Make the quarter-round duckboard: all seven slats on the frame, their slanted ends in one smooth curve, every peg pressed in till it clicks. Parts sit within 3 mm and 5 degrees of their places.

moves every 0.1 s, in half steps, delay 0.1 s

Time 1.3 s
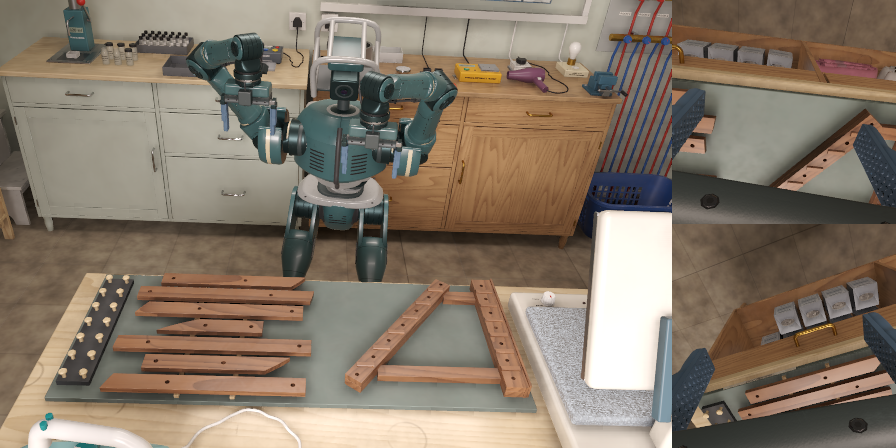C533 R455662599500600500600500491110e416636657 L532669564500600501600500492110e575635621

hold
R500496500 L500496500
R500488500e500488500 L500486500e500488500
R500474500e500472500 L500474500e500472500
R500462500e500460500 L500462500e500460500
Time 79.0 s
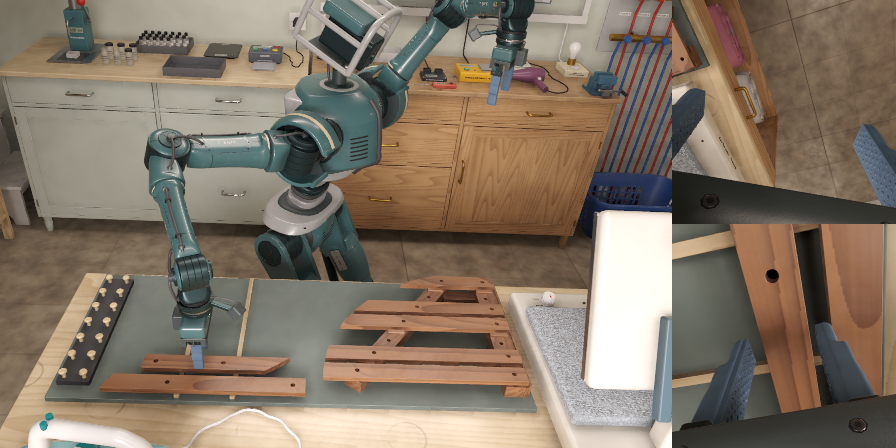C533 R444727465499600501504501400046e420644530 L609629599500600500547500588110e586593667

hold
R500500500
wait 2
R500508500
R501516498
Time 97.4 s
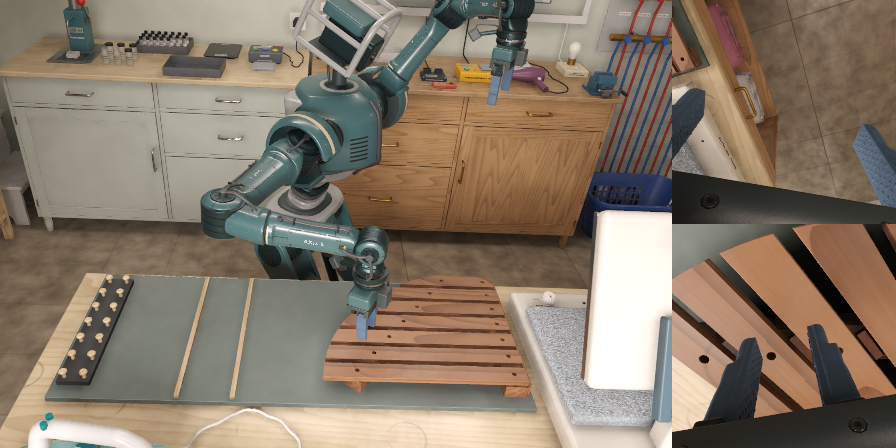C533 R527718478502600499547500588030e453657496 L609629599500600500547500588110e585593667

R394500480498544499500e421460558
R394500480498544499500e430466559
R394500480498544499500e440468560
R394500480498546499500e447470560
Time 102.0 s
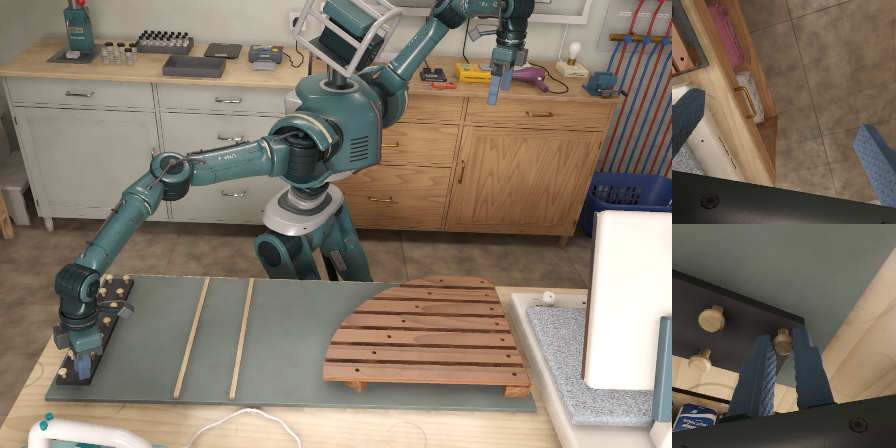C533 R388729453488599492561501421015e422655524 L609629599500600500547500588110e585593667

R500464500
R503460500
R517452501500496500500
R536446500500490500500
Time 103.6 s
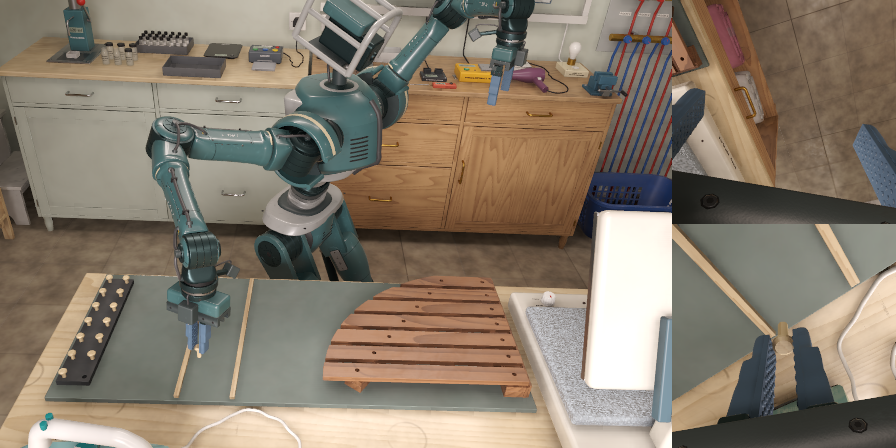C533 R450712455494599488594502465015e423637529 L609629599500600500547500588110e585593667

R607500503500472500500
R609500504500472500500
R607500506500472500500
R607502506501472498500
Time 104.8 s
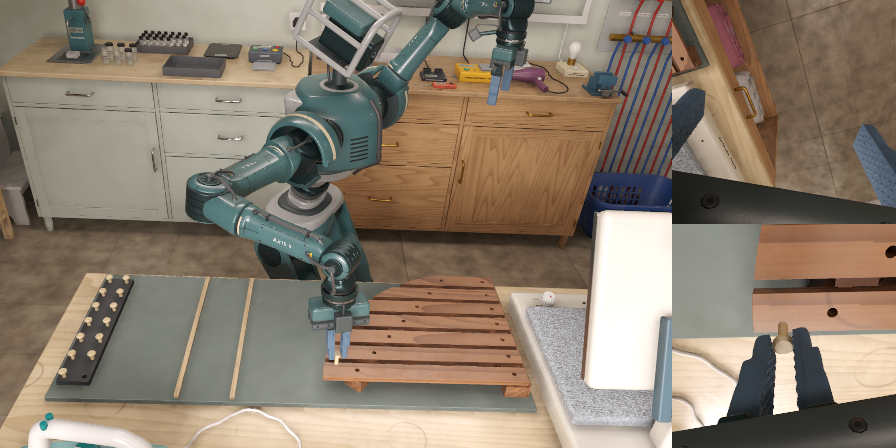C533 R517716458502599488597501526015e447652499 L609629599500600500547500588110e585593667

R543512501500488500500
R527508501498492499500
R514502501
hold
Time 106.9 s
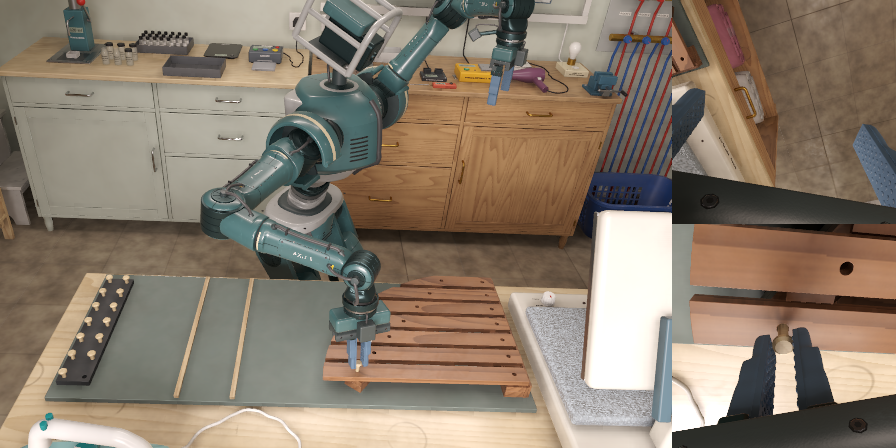C533 R526722458504599487594501533015e455658495 L609629599500600500547500588110e585593667

R500514500
R500514500502500501510
R500514500
hold
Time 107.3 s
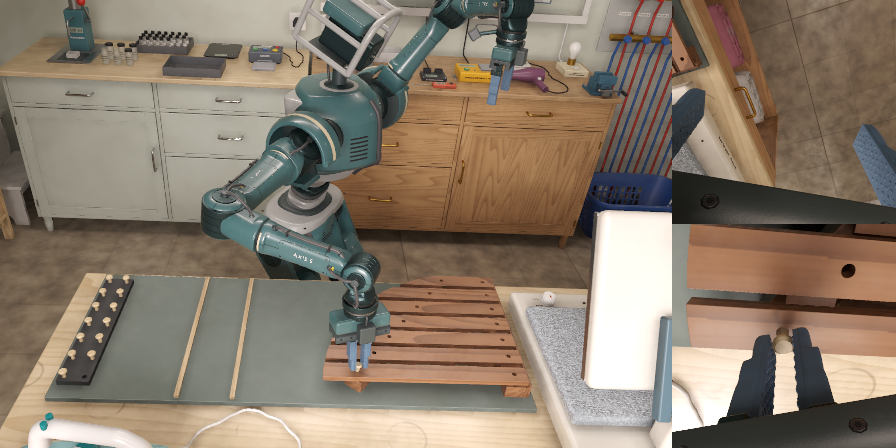C533 R526724458503599488594501533019e455658495 L609629599500600500547500588110e585593667

hold
R500496500
R500484500
R503472500
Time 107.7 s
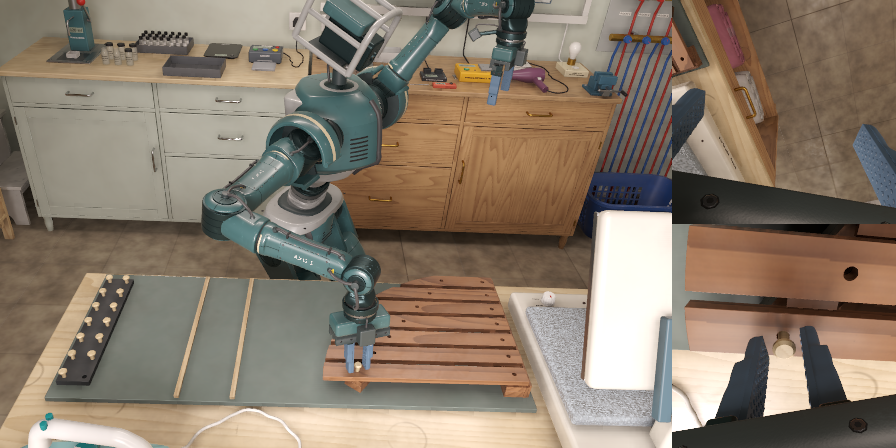C533 R526724458503599488594501533025e456659495 L609629599500600500547500588110e585593667

R517478498
R531492496
R525504497
R510512497
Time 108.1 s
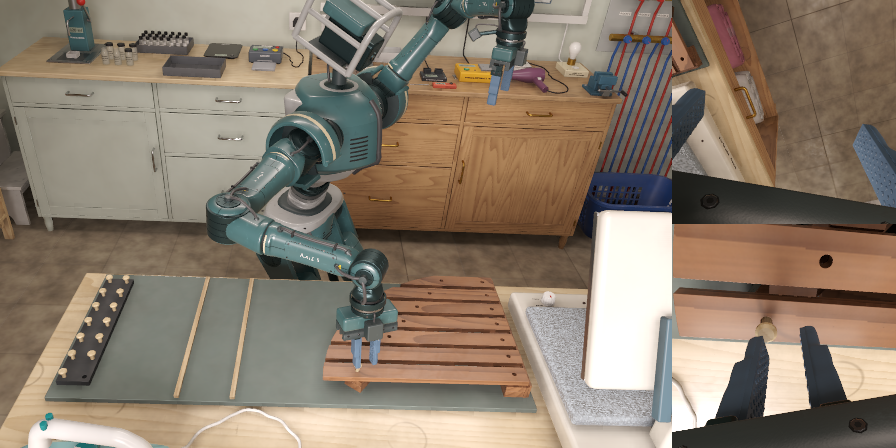C533 R530720458503599488594501533025e458660494 L609629599500600500547500588110e585593667

R498522499
R499530502
R500538500
R499544502
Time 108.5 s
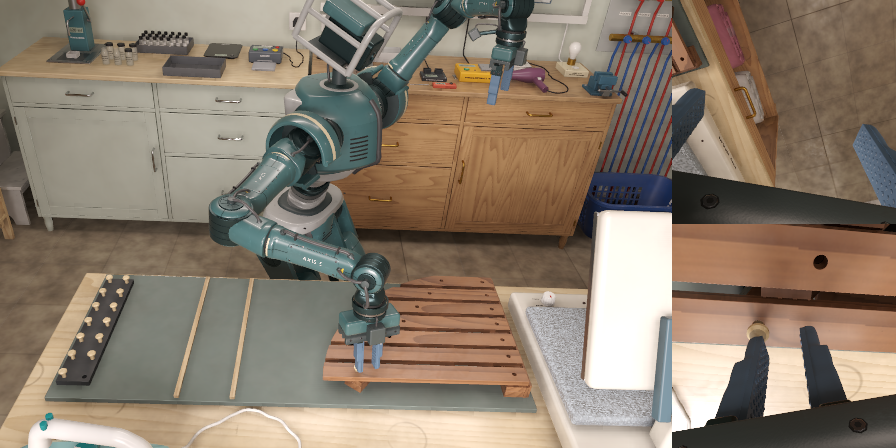C533 R530723458504599487594501533025e459661493 L609629599500600500547500588110e585593667

R499540502
hold
R499534502503498500500
hold
hold
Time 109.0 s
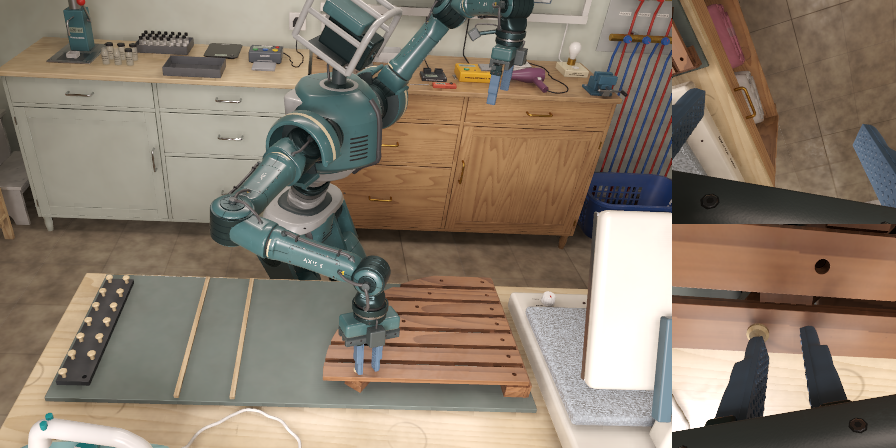C533 R530725458503599486594501533025e459661493 L609629600500600500547500588110e585593667

R497510500
R493488499503500500500
R470472499501508498500
R442462500500516497500
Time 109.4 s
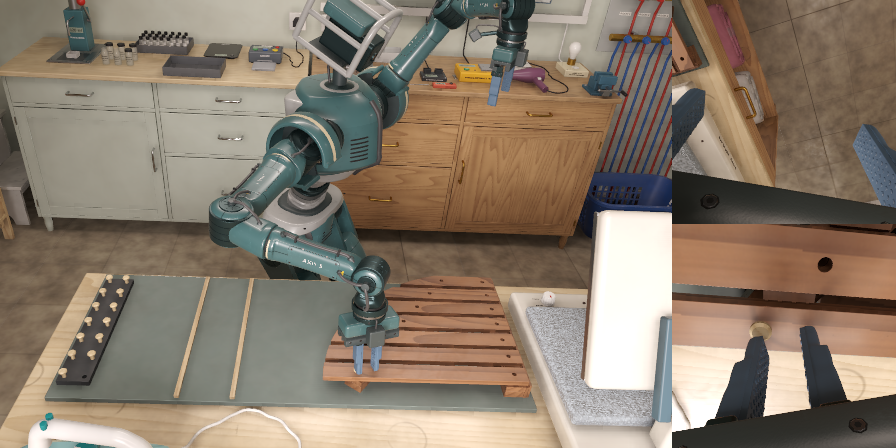C533 R529723457503599488595501533025e459661493 L610629598500600500547500588110e585593667

R413470497498522499500
R394484495498526499500e423448546
R385494494496528499500
R384498495496528499500
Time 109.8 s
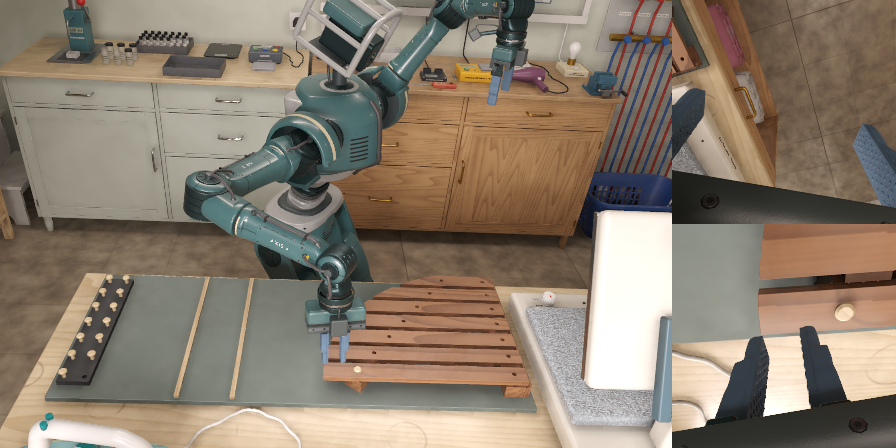C533 R510718457502599485599501516025e446651500 L610629599500600500547500588110e585593667

R384500495497530500500
R387500495498530499500
R385500494497528500500
R384500495497528500500
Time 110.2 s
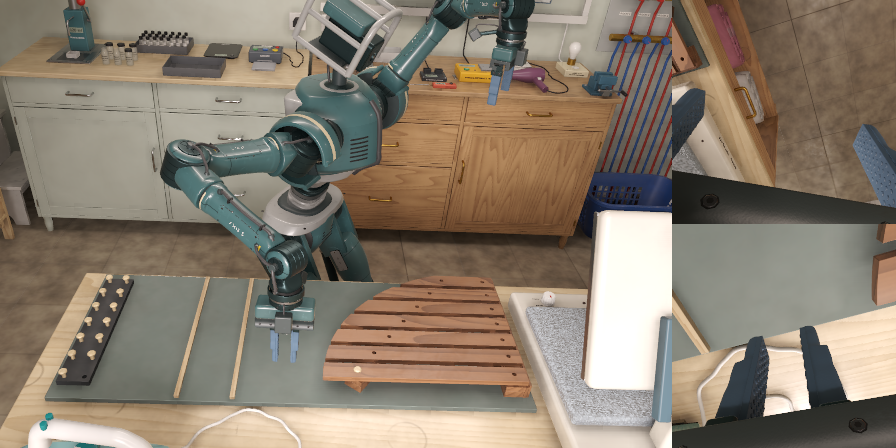C533 R486717456499598483600500495025e434641512 L609629599500600500547500588110e585593667

R386500496499528502500
R384500495499528502500e470484548
R384500495496530502500e472490545
R384500495496530502500e476492540
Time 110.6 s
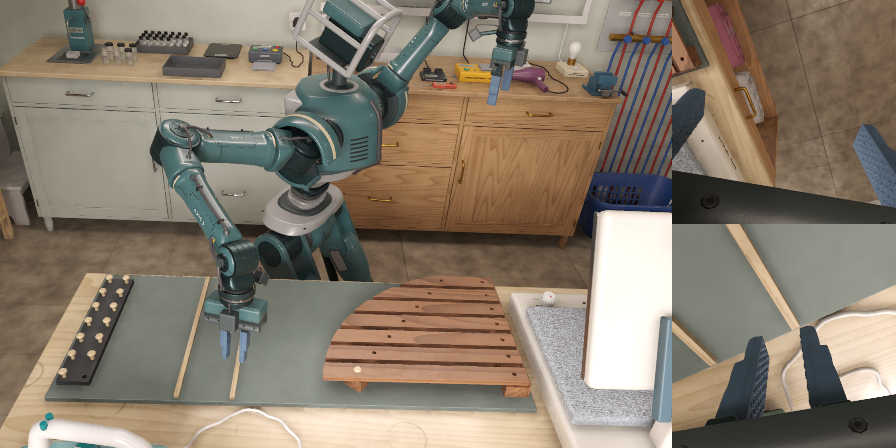C533 R461717455494598482597501474025e427636523 L609629599500600500547500588110e585593667

R386500496498528503500e481494534
R387500495496528502500
R384500495496528502500
R384500495499528502500
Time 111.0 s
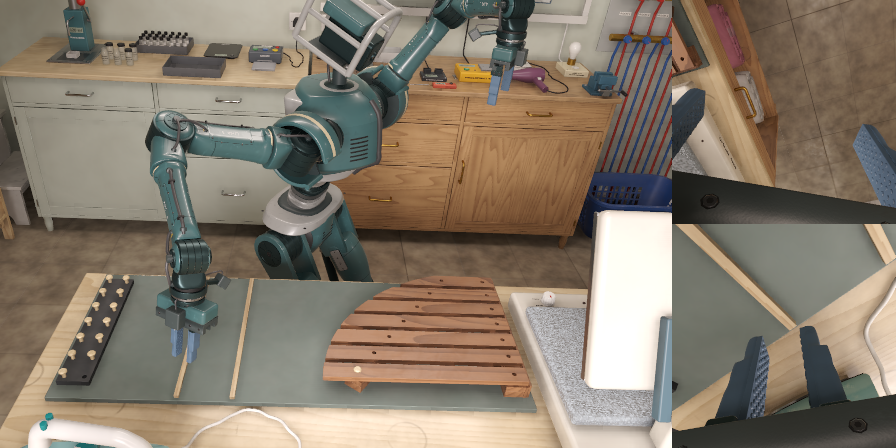C533 R437717454489597480589501454025e422634531 L609629599500600500547500588110e585593667

R384500495499530502500
R387502495498530503500
R386508496498528503500
R386514496498528503500
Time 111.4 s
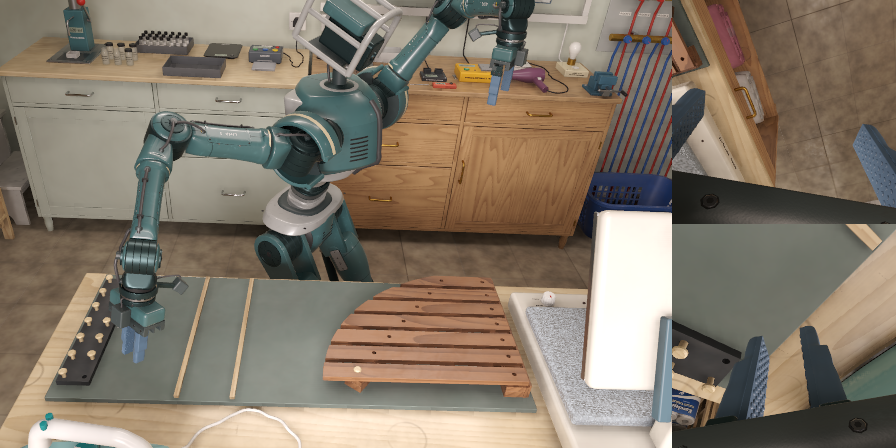C533 R412717453484597482577501436025e420636534 L609629599500600500547500588110e585593667

R387520495498528503500
R391522496498526503500
R408524497498522503500
R427522499498518503500
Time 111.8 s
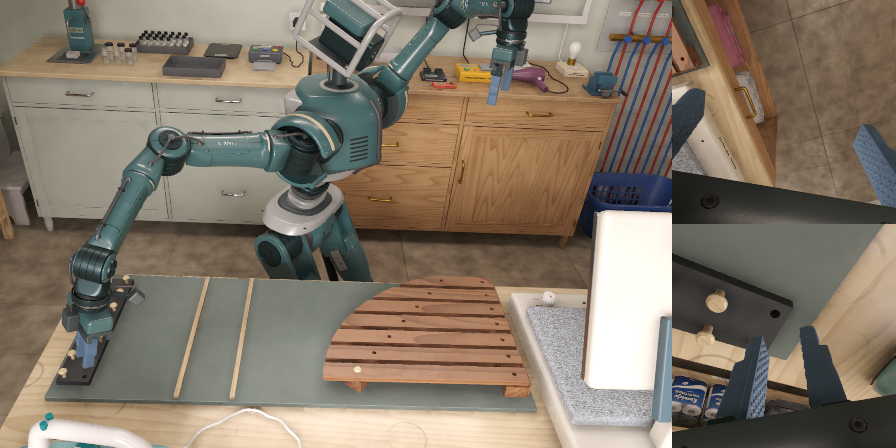C533 R388721453479596484563501422025e420644531 L609629599500600500547500588110e585593667

R450516499499514502500
R468510498500508503500
R483506499500504503500
R493504499
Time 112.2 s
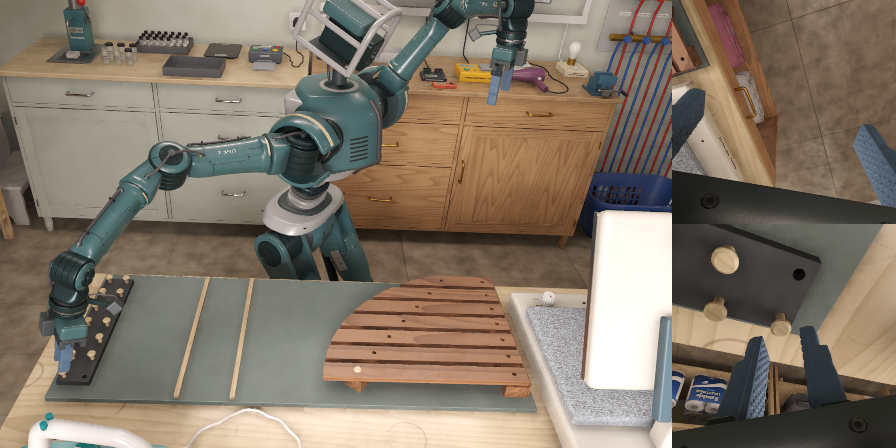C533 R379724452476596486556501417025e421650527 L609629599500600500547500588110e585593667

hold
hold
hold
R500510500
R501520498
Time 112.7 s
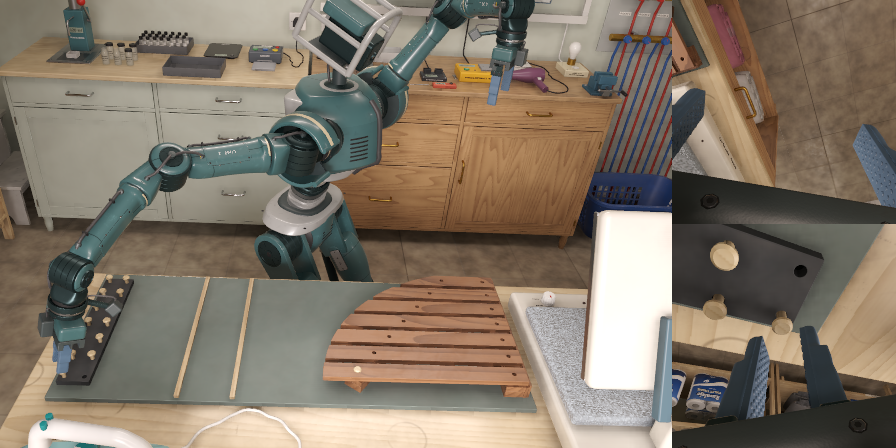C533 R378724452476596485556501417025e421651526 L609629599500600500547500588110e585593667

R501522498
R500518500
R500512500
R501508498
